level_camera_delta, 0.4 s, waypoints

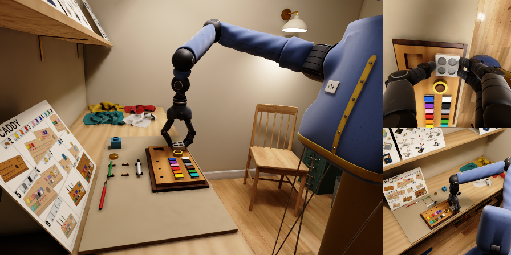R -32 365 941, 2 100 7, 96 -4 27, 49, tips 0 -36 176, 15 35 178, -15 35 178. Base. Camera 1237, 2 30 96, 100 -8 0

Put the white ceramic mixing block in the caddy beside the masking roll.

R501505498499500500485t500512497i500490498m500490498 B500500500
